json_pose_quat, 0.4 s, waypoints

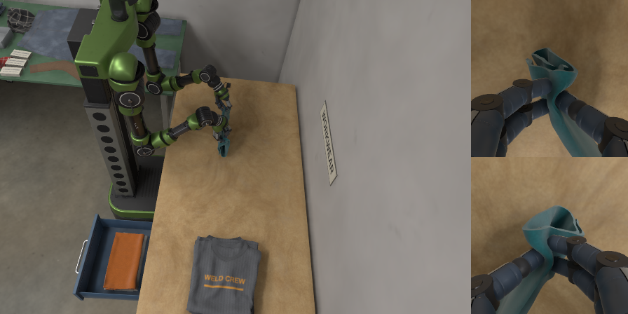R 497 -125 974, 20 -1 -98, -81 -56 -16, 2, tips 0 -13 144, 12 6 146, -12 6 145. L 501 87 975, 20 -1 -98, 79 -59 17, 1, tips 0 12 145, 12 -6 146, -12 -5 146. Base. Camera 405 -1245 2432, 9 57 -82, 99 -1 10
{"right": {"position": [0.497, -0.125, 0.974], "rotation": [0.043, -0.878, 0.468, -0.093], "gripper": 0.002, "thumb": [0.000, -0.013, 0.144], "index": [0.012, 0.006, 0.146], "middle": [-0.012, 0.006, 0.145]}, "left": {"position": [0.501, 0.087, 0.975], "rotation": [0.052, 0.886, 0.451, 0.089], "gripper": 0.001, "thumb": [0.000, 0.012, 0.145], "index": [0.012, -0.006, 0.146], "middle": [-0.012, -0.005, 0.146]}, "base": [0.000, 0.000, 0.000]}

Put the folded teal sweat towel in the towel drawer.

{"right": {"position": [0.495, -0.126, 0.975], "rotation": [0.043, -0.876, 0.471, -0.091], "gripper": 0.000, "thumb": [0.000, 0.013, 0.130], "index": [0.012, -0.014, 0.135], "middle": [-0.012, -0.013, 0.135]}, "left": {"position": [0.499, 0.086, 0.976], "rotation": [0.051, 0.886, 0.452, 0.090], "gripper": 0.000, "thumb": [0.000, -0.015, 0.129], "index": [0.012, 0.013, 0.136], "middle": [-0.012, 0.016, 0.134]}, "base": [-0.064, -0.050, -0.009]}
